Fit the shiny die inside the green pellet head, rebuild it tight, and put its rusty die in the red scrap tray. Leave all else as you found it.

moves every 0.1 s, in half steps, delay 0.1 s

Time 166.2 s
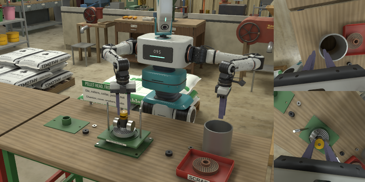C522 R482674608500600500600500496040e460609679 L611679607500600500455500411034e666619657

R501500498499610502500
R501500498499612502500
R501500498499612502500e501494502
R499500498499610502500
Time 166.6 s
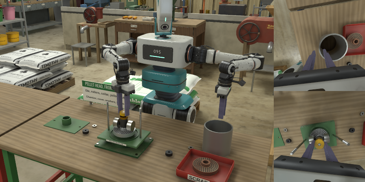C522 R483674608500600500571500429040e459609679 L611679607500600500455500411034e666619657

R499500498500610500500
R499500498500612500500e502492501
R501500498500612500500
R501500498500612500500
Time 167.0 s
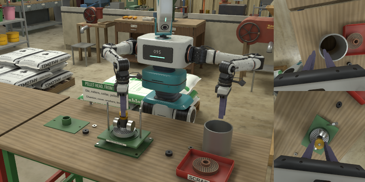C522 R483674608500600500483500401040e460608679 L611678607500600500455500411034e666619657

R501500498500610500500
R500500500500586500500e502492499
R500500500500542500500
hold
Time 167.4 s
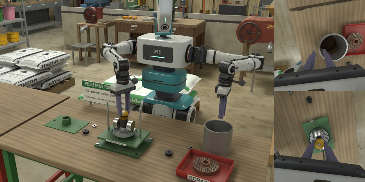C522 R483674607500600500419500441040e460607679 L611679607500600500455500411034e666619657

hold
R500500500500500500518
hold
hold
hold
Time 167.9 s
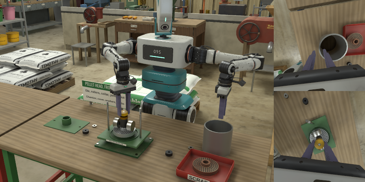C522 R483674607500600500417500445041e460606679 L611679607500600500455500411034e666619657

hold
hold
R500500500500492500500
R500500500500452500500
